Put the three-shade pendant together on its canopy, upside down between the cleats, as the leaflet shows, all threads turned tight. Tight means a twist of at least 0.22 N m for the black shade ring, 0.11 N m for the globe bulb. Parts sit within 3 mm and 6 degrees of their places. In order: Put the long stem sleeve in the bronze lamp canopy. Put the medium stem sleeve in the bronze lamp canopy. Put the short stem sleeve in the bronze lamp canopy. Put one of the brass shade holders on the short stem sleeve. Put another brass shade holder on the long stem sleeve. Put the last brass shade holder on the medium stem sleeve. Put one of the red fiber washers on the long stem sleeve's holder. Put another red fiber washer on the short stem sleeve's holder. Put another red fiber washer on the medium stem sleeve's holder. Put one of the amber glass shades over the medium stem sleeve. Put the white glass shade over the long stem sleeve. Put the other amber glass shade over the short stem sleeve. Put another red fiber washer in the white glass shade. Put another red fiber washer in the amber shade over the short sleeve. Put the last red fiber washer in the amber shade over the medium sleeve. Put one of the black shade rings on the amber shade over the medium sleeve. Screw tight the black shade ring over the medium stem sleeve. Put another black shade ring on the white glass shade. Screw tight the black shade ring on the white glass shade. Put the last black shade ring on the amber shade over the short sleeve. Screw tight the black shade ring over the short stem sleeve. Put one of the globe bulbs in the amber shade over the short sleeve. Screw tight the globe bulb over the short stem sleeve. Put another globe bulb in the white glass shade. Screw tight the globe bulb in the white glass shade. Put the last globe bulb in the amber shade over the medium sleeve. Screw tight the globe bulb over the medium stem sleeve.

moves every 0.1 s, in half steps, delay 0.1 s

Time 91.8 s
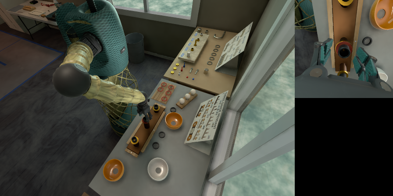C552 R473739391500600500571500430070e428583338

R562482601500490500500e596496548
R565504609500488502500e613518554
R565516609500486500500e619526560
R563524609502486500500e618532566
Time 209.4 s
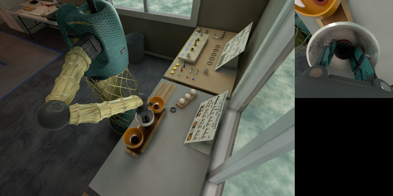C552 R471742387500600500521500402051e398614323

R502500498500608498500e478530496
R502500498500608498500
R502500498500606498500
R500500498500608498500e478522496
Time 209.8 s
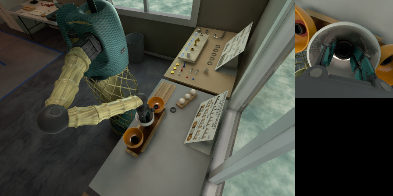C552 R471742387500600500446500416051e394620322

R500500496502610498500
R500500496502608498500
R500500498500606498500e484520498
R500500498500608498500
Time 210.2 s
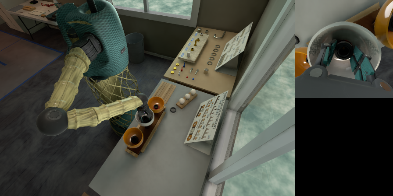C552 R471743387500600500402500481051e391624321

R500500498500608498500
R498500498500592498500e484514498
R498500498500552498500
hold
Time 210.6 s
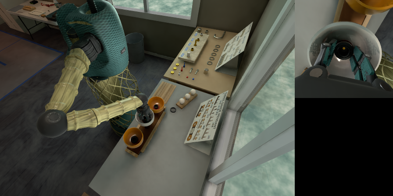C552 R471743387500600500412500548051e389627321

hold
R500500500500500500500
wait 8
R500500500500500500512
hold
